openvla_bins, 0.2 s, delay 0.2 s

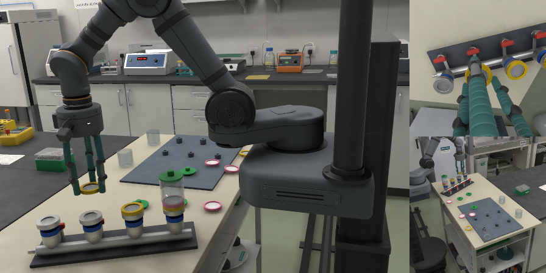R -280 119 973, 5 95 31, 80 -22 55, 52. Base. Camera 564, -6 -95 -31

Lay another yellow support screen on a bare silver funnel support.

129 140 126 129 127 127 88 128 128 128
